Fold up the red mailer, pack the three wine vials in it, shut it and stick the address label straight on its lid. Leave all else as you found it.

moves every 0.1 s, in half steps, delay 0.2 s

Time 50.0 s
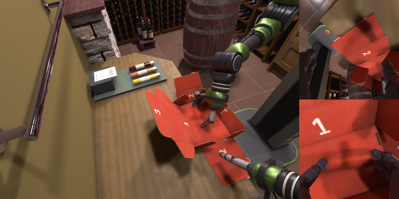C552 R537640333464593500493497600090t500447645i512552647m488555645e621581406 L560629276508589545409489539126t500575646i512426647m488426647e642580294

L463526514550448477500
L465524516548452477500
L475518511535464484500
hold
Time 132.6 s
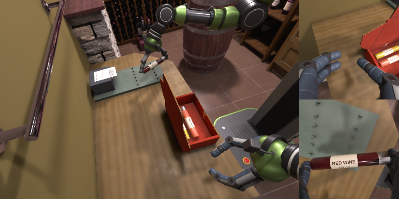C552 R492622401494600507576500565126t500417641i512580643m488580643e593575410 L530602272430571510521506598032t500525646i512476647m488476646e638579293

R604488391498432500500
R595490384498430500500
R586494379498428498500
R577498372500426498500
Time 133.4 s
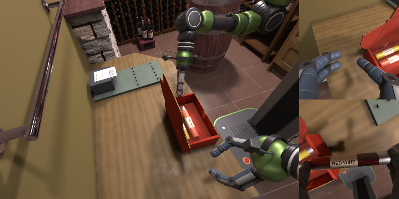C552 R520620364491600502510499599126t500417641i512580643m488580643e608580406 L530602272430571510521506598032t500525646i512476647m488476646e638579293

R552500360498458500500
R548500358498474500500
R541498365
R530498400
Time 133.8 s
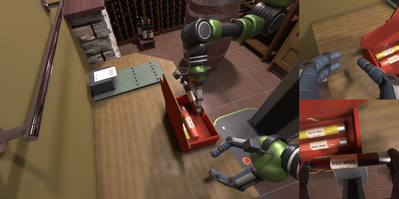C552 R528620342491600499481499598126t500417641i512580643m488580643e606579401 L530602272430571510521506598032t500525646i512476647m488476646e638579293

hold
hold
R504498496
R502498500498498500500
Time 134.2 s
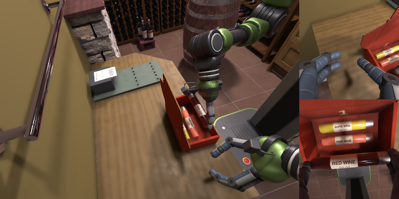C552 R532620327491600498477500597126t500417641i512580643m488580643e603577395 L530602272430571511521506598032t500525646i512476647m488476646e638579293

hold
hold
R500498502500500500500
hold
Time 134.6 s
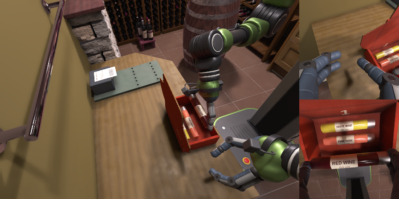C552 R532620326491600498476500597126t500417641i512580643m488580643e603577394 L530602272430571510521506598032t500525646i512476647m488476646e638579293

hold
hold
R500498504
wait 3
R502524502
R502552502
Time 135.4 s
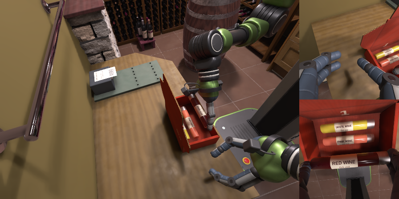C552 R532620327491600498477500597126t500417641i512580643m488580643e603577394 L530602272430571511521506598032t500525646i512476647m488476646e638579293

R502576502
R502582502500500500500
R502572502
R502560502
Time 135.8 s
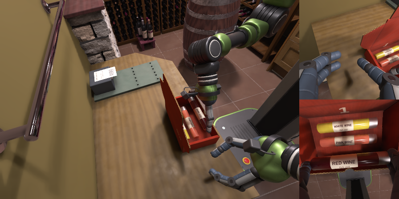C552 R532626327492600498477500597126t500417641i512580643m488580643e603577395 L530602272430571510521506598032t500525646i512476647m488476646e638579293

R502544502
R502534502
R502520502
hold
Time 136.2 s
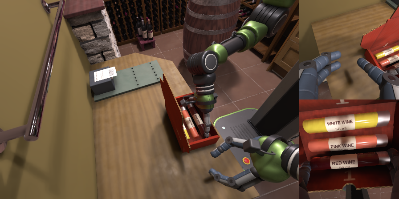C552 R532637327492600498477500597126t500417641i512580643m488580643e603577395 L530602272430571510521506598032t500525646i512476647m488476646e638579293

hold
hold
hold
R500498502500500500500
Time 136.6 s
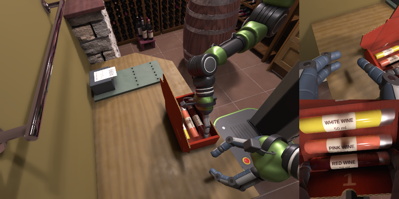C552 R532639327491600498477500597126t500417641i512580643m488581643e603577395 L530602272430571510521506598032t500525646i512476647m488476646e638579293

hold
hold
hold
hold
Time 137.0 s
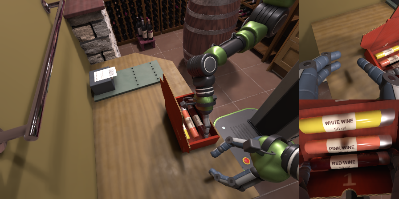C552 R532639327492600497477500597126t500417641i512580643m488581643e603577395 L530602272430571510521506598032t500525646i512476647m488476646e638579293

hold
hold
hold
hold
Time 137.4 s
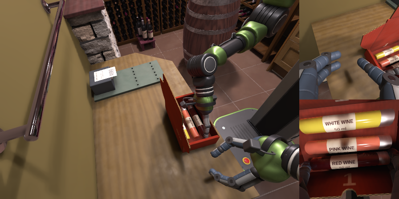C552 R532639327492600497477500597126t500417641i512580643m488581643e603577395 L530602272430571510521506598032t500525646i512476647m488476646e638579293

hold
hold
hold
Rt500508504i500493503m500492503
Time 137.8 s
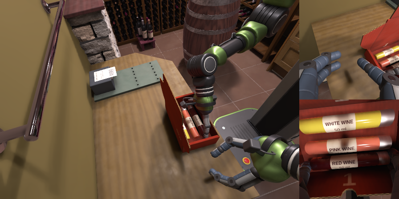C552 R532639327492600497477500597126t500417641i512580643m488581643e603577395 L530602272430571510521506598032t500525646i512476647m488476646e638579293

Rt500503501i500497501m500497501
Rt500499500i500501500m500501500
Rt500498499i500502499m500502499
Rt500497498i500503498m500503498
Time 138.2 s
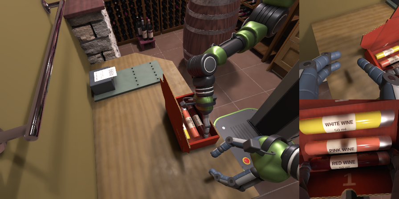C552 R532639327492600498477500597126t500417641i512580643m488581643e603577395 L530602272430571511521506598032t500525646i512476647m488476646e638579293

Rt500497497i500504497m500504497
Ri500505497m500505497
Rt500499499i500504497
Rm500502499
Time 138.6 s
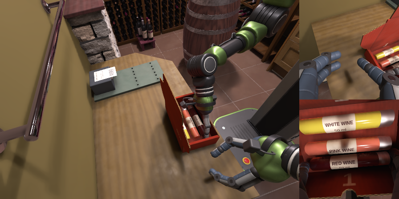C552 R532639327492600498477500597126t500413639i512583641m488584641e603577395 L530602272430571511521506598032t500525646i512476647m488476646e638579293

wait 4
R502498500
hold
hold
hold
R502486502
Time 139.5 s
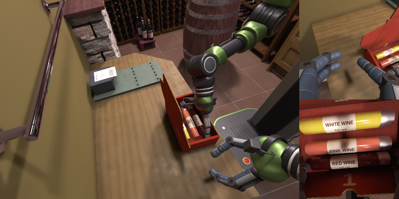C552 R532639326492600498477500597126t500412637i512587638m488587639e603577395 L530602272430571510521506598032t500525646i512476647m488476646e638579293

R502472502
R502448502
R502428504
R502412502
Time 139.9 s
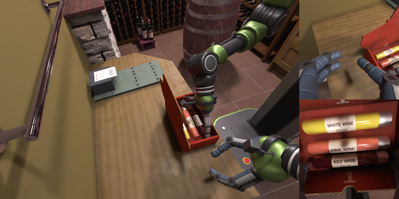C552 R532637326491600498477500597126t500412637i512587638m488587639e603577395 L530602272430571511521506598032t500525646i512476647m488476646e638579293

R502408502
R502428502
hold
hold
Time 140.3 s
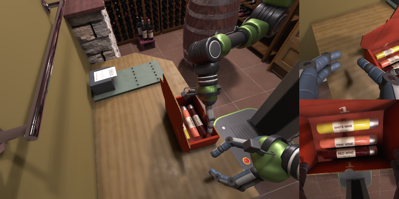C552 R532624326491600497477501597126t500412637i512587638m488587639e603577395 L530602272430571511521506598032t500525646i512476647m488476646e638579293

hold
hold
hold
R494492521499498506500t500503502i500496503m500493504 L496498502500506502500t500504500i500497500m500496501
R486486540495494515500t500511507i500488508m500485508 L490500505498510504500t500505500i500495500m500495501
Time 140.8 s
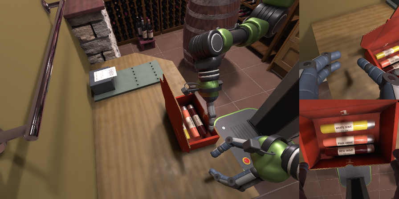C552 R532620327491600498477500597126t500412637i512587638m488587639e603577394 L530602272430571511521506598032t500525646i512476647m488476646e638579293

R479482554494492521500i500488508m500486507 L486500505498514504500m500495500
R478480561492490523500t500510505i500487505m500488504 L482500506498516504500
R476478563492490523500t500511502i500485502m500490501 L482500506498518504500
R476478565492490523500t500510502i500488501m500487501 L482502506499518506500
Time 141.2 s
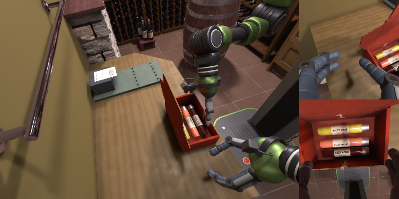C552 R530619331486599496474501597126t500420643i512579644m488576645e605578397 L529603273430570513525507597040t500529646i512472647m488472647e637578292

R476480565492492523500t500514501i500488500m500488500 L482502506497518506500
R476480565492492523500t500513500i500488500m500488500 L482502506497516506500
R476480563492490523500t500511500i500489500m500489500 L482502506496516504500
R476478563492490523500t500511500i500488500m500488500 L482500506498518504500
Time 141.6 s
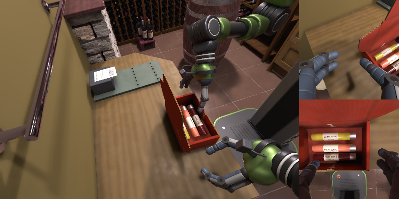C552 R526615341474596490469501595111t500433646i512563647m488561647e610580402 L526603274429568519534509594042t500530646i512471647m488471647e633577290

R474478563492490523500t500511500i500488500m500488500 L482500504498518504500
R474478563492488523500t500511500i500488500m500488500 L482502504498518504500
R472478561492486525500t500511500i500488500m500488500 L482502504496518504500
R470476559492482525500t500511500i500488500m500488500 L482502506496516504500
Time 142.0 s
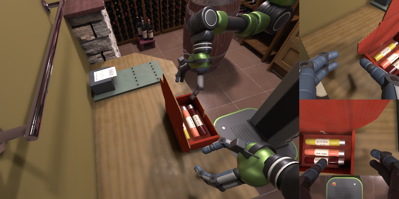C552 R522612350463592485464501593082t500449646i512548647m488547647e615580406 L523603274430566525542511590042t500530646i512471647m488471647e629575288

R470476557490480525500t500511500i500488500m500489500 L482500506496516504500
R467476556491476527500t500511500i500495500m500495500 L483502508498516504500
R467476552491474527500t500505500i500495500m500496500 L483500508499518506500
R466476546492474525500i500499500m500499500 L483502510498518504500
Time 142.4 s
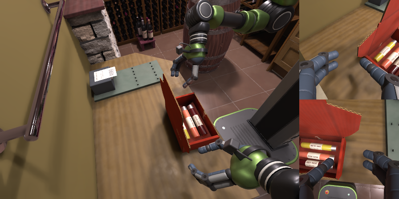C552 R517609359453585477456500590054t500462646i512534647m488533647e617581408 L520604275431565531550513585042t500530646i512471647m488471647e625574286

R466478540492472523500t500505499i500494499m500494499 L483502514498516504500
R465482532492470521500t500503500i500498500m500499500 L483502516498514504500
R464486522494468521500t500506499i500496499m500496499 L488502519
R465490512496468519500t500499500i500501500m500501500 L492502519498506502500
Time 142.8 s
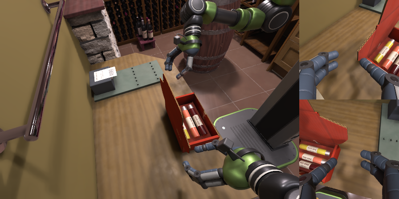C552 R511605367446577466443497582044t500468646i512530647m488530647e615581409 L517604277432564537558515580042t500530646i512471647m488471647e620571284

R466494501496466517500t500499500 L494502519
R467496495497466514500 L496502521
R467500489497464514500 L498502520
R466502483499464512500 L498502522
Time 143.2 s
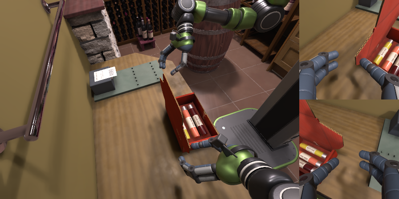C552 R505603369446570454430493571040t500471645i512528646m488528646e608580410 L515605280433563539561517578042t500530646i512471647m488471647e618571284

R466504481499464512500 L498502520
R468504477499464512500 L498502520
R473506471499468510500 L498502520
R482506462499472508500 L498502520
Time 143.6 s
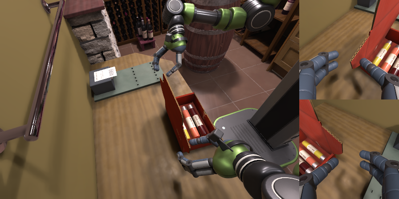C552 R500603366451566443418488557041t500470645i512529646m488529646e599577410 L514605283433563539561517577042t500530646i512471647m488471647e619571286

R492506459499480506500 L498502520
R504506457 L498502520
R510506459 L500502520
R514506458 L500502520
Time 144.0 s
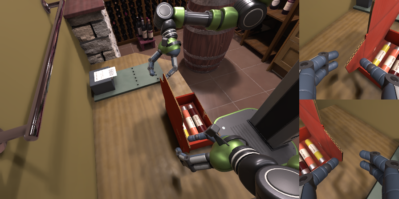C552 R496605361457563435411484543041t500470645i512529646m488529646e591574409 L514606286433563539561517577042t500530646i512471647m488471647e619571287

R516506458 L500502522
R516506458 L498502522
R516506458 L498502522
R514504462 L498502520
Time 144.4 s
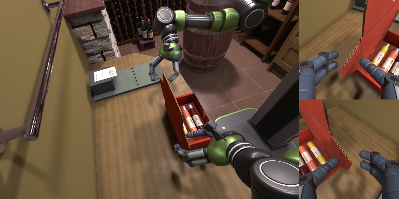C552 R497606354458563434410483541041t500470645i512529646m488529646e591575407 L513607289433563539561517577042t500530646i512471647m488471647e619572288

R511502473
R507500485
hold
hold
